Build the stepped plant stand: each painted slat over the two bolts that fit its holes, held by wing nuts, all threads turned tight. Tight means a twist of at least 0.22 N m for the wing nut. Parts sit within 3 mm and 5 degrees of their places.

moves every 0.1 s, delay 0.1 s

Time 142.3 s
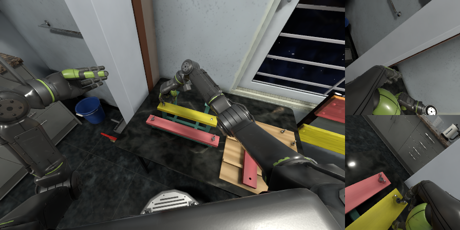C552 R495629377500600500400500500025t515522625i514580626m507543574r490540566l479539559e554589315 L445557341586511549549460423096t515512623i521394624m504394625r487393622l472396602e415613268 E492552

R514499485i501490499
R506500480i502488499
R497500478i502489499
R489500483i501493499
R484501490
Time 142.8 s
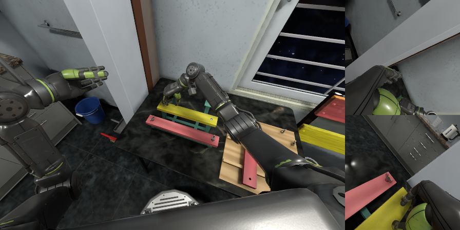C552 R497629370500600500400500501018t515522625i515567625m507543574r490540566l479539559e559595311 L445557341586511549549460423096t515512623i521394624m504394625r487393622l472396602e415613268 E492552

R482500499i500502500
R484499507i500506501
R489499512i499507502
R495499513i499506501
R500499512
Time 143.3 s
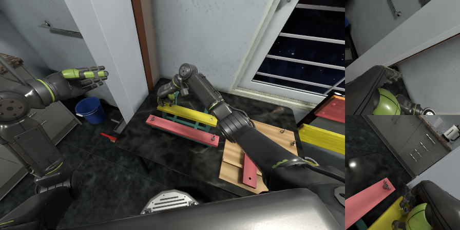C552 R490630373500600499400500500019t515522625i515569625m507543574r490540566l479539559e552591314 L445557341586511549549460423096t515512623i521394624m504394625r487393622l472396602e415613268 E492552

R506498512
R510498509
R513498506
R517499502i500497500
R519500497i500495500
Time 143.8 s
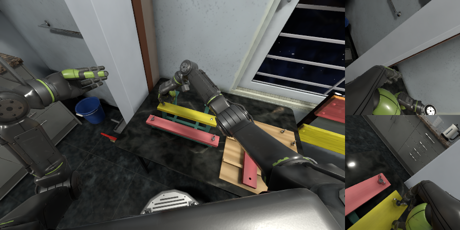C552 R493629378500600500400500500022t515522625i515576626m507543574r490540566l479539559e553588316 L445557341586511549549460423096t515512623i521394624m504394625r487393622l472396602e415613268 E492552

R518500491i500493500
R514500485i501491499
R506500480i502491499
R496500479i502493499
R488500484
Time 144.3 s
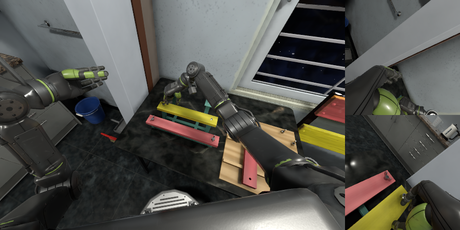C552 R498629372500600500400500501019t515522625i515569625m507543574r490540566l479539559e559595311 L445557341586511549549460423096t515512623i521394624m504394625r487393622l472396602e415613268 E492552

R483501490
R482501499i500503500
R485500506i499507501
R489500511i498508501
R494500512i498508501
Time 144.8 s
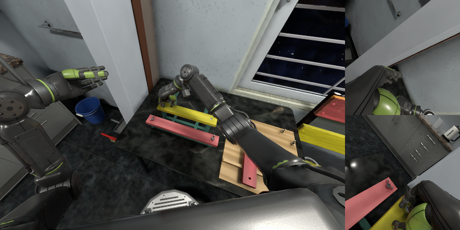C552 R491630371500600500400500500017t515522625i516566625m507543574r490540566l479539559e553593313 L445557341586511549549460423096t515512623i521394624m504394625r487393622l472396602e415613269 E492552

R497499507i498507501
Ri499506501
R501498500
Ri499503500
R501499501
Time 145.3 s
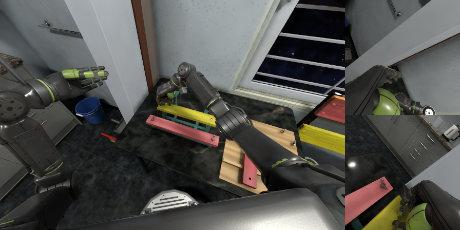C552 R489630374500600499400500500021t515522625i515573626m507543574r490540566l479539559e551591314 L445557341586511549549460423096t515512623i521394624m504394625r487393622l472396602e415613269 E492552

R503497506i499501500
R505496512i499500500
R509497512
R514498507i499498500
R517499501i500496500
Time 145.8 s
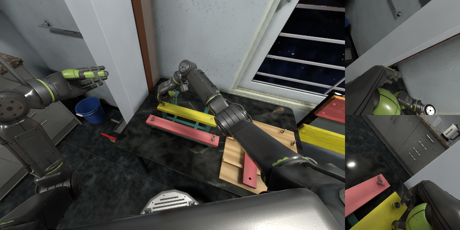C552 R491629378500600499400500500022t515522625i515576626m507543574r490540566l479539559e550588316 L445557341586511549549460423096t515512623i521394624m504394625r487393622l472396602e415613268 E492552

R518499497i500495499
R517499490i500493499
R514500484500500500500i501492499
R505500481i501492499
R496500480i501493499
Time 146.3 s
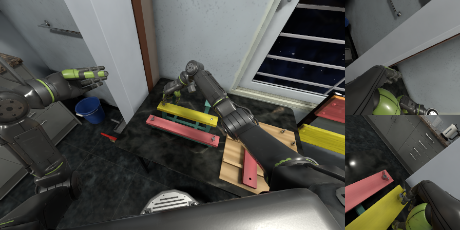C552 R499629374500600500400500500021t515522625i514572625m507543574r490540566l479539559e558593312 L445557341586511549549460423096t515512623i521394624m504394625r487393622l472396602e415613268 E492552

R488500485i501496499
R483500491i501500500
R481499499i500503501
R484499506i500506501
R489499511i499507501
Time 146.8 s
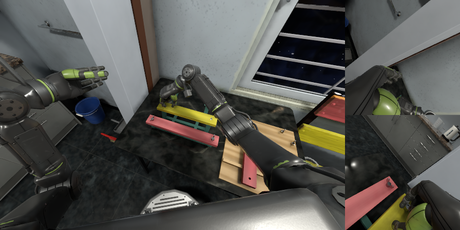C552 R492629370500600500400500500017t515522625i516565624m507543574r490540566l479539559e554594313 L445557341586511549549460423096t515512623i521394624m504394625r487393622l472396602e415613269 E492552

R493499512i499508501
R497499508i499507501
Ri499507501
Ri499504501
hold
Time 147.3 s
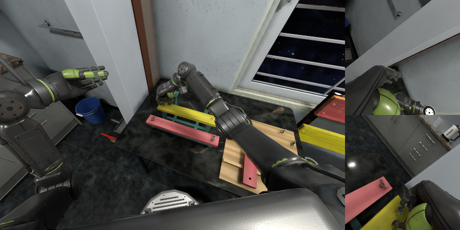C552 R489630374500600500400500500021t515522625i516573625m507543574r490540566l479539559e551591314 L445557341586511549549460423096t515512623i521394624m504394625r487393622l472396602e415613268 E492552

Rt500508500i499495500
Rt500513500i500486500
R501499499501501500500t500512500i500486500
R500500499501502500500t500505500i500490499
R500500500500503500500t500501499i500492498
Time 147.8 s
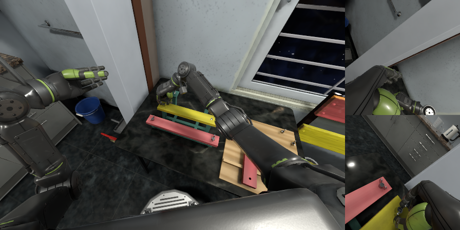C552 R489630374500600500400500500008t515532625i515567627m507543574r490540566l479539559e551591314 L445557341586511549549460423096t515512623i521394624m504394625r487393622l472396602e415613268 E492552

R500500500500505500500t501506497i502488496m500500498r500500499l500500499
R500501500500507500500t502512495i503485495m500500497r500500497l500500497
R500501499500512500500t502513496i503485495m500500497e507506496
R500500499500517501500m500500497r500500497
R501500498500522501500i501488496m500500497r500500497l501501498
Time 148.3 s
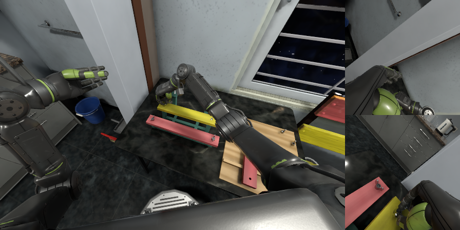C552 R488630375500600500401500512000t514537623i516560625m507543572r490540564l479539557e553593313 L445557341586511549549460423096t515512623i521394624m504394625r487393622l472396602e415613268 E492552

R501501498500527500500t503508498i501490497m500500497l501501498
R501501498500535500500t502504499i500492498m500500497r500500497l501501498
R501501499500542500500t503505498i501491497m500500497r500500497l500500498e504516488
R501501499500545500500t503503499i500493498m500500497r499501498l500500498e500512490
R501501499500546501500
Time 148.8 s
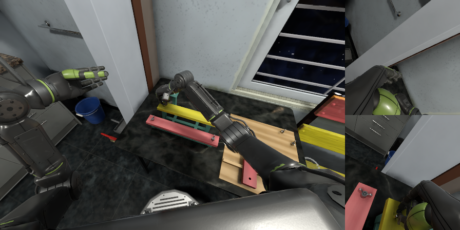C552 R487630375500600501428499569000t513537623i516559625m507544567r491540559l479540554e556602306 L445557341586511549549460423096t515512623i521394624m504394625r487393622l472396602e415613269 E492552

R501501499500546501500i500494499m500500501r499501500l500500501
R501501499499545500500
R501501499499546500500
R501501498500546500500t507506499i501494498r500500501e467493501
R501502498500547500500e473481511
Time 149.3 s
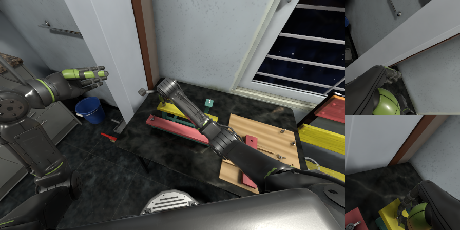C552 R487630375499600500504500600000t508536623i516558625m507544567r490541559l478540554e542604303 L445557341586511549549460423096t515512623i521394624m504394625r487393622l472396602e415613269 E492552

R502501499499545500500t508505500i501493498e475472518
R502501499499540500500e476470518
R502501498499535499500t510507499i500492497e477470515
R502501498499527499500t512509499i500491497m500500499r500501499l500500499e479474511
R502501498498520499500t513510499i500490496m500501498r500501498l500501499
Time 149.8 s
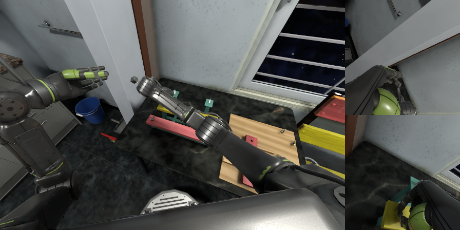C552 R487630375499600502568499573000t502537622i518557625m507544567r490541560l478540554e531590311 L445557341586511549549460423096t515512623i521394624m504394625r487393622l472396602e415613268 E492552

R502501497498512500500t514510499i500489496l500501498e489488503
Rm500501498r500501498
Rt515508500i499491497m500500498r500501498l500501498
Rt515507500i499492497m500500498r500501498
R501499499500500500500t515506500i499493498
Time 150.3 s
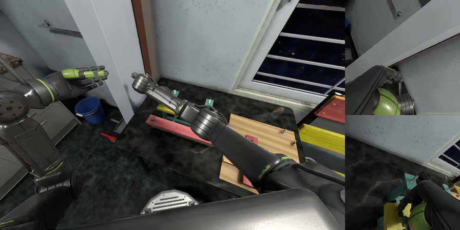C552 R487630375499600501577500564000t500538622i518556625m507545564r490543557l478542552e529587311 L445557341586511549549460423096t515512623i521394624m504394625r487393622l472396602e415613268 E492552

hold
hold
Rm500500499
R501499499500500500500
hold
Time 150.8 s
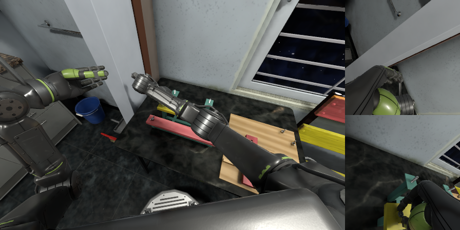C552 R487630376499600502575500566000t500537622i518556625m507545563r490543556l478542551e530588312 L445557341586511549549460423096t515512623i521394624m504394625r487393622l472396602e415613269 E492552

hold
hold
R501499499499500500500t514508500
R501499498498492499500t513505500i499495498m500500501l500499500e509495506
R502499497498480498500t512498502i499503500m500499506r500498503l501498503e525495511
R503497497498473498500t510490502i498511500m499499509r500499505l501498506
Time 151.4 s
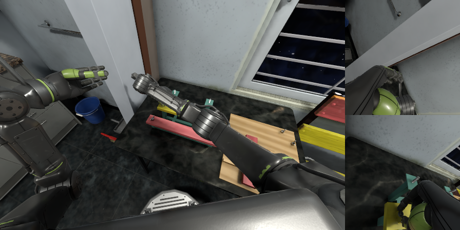C552 R487630376499600501571500570000t501538622i517556625m507545563r490543556l478542551e532587313 L445557341586511549549460423096t515512623i521394624m504394625r487393622l472396602e415613269 E492552

R503493498499473499500t509488502i498513500m499499506r500498508l501499504
R502486499500478500500t511487502i497514501
R503480497500483501500t511491501i497510500m500500502r500499505l500500502e521494506
R514480488500490501500t510494500i499505500r500500502
R528483479t501500500i500499500m500500502
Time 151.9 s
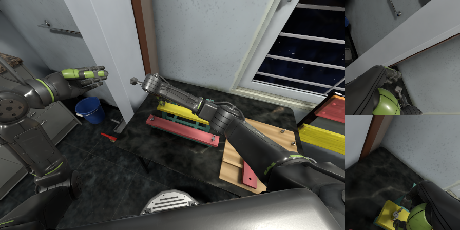C552 R488624374500600500533500594020t517523624i514572625m506543571r490540565l478540557e550587316 L445557341586511549549460423096t515512623i521394624m504394625r487393622l472396602e415613269 E492552

R541489474499499500500m500500502l500500502
R549494473t496503500m500500502
R553498475i500498500e553507487
R554500477499500500500l501499501e554503484
R555501479499499500500
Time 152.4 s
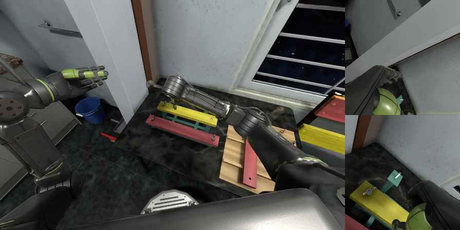C552 R511620361500600499531501595018t515524624i515570626m506543574r490540566l478540559e576591311 L445557341586511549549460423096t515512623i521394624m504394625r487393622l472396602e415613269 E492552

R555501481
R555502482
R556503483500499500500
R555504484e552483466
R555504486
